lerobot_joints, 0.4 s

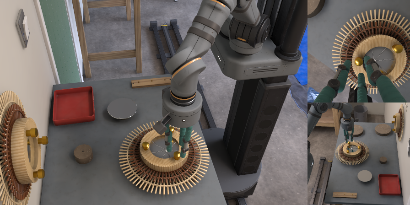R joints -77 32 36 93 -16 60 126, 378 436 135, 0 0 -100, 99 -13 0, 35. Torso joints 779. Camera 544 1011 886, -12 -71 -69, -99 16 0
{"j1.pos": -77.2, "j2.pos": 32.1, "j3.pos": 35.9, "j4.pos": 92.9, "j5.pos": -16.2, "j6.pos": 59.8, "j7.pos": 126.3, "grip.pos": 27, "t1.pos": 779.4}

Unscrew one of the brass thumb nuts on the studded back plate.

{"j1.pos": -81.1, "j2.pos": 37.3, "j3.pos": 40.5, "j4.pos": 92.7, "j5.pos": -14.6, "j6.pos": 54.6, "j7.pos": 152.9, "grip.pos": 25, "t1.pos": 779.4}
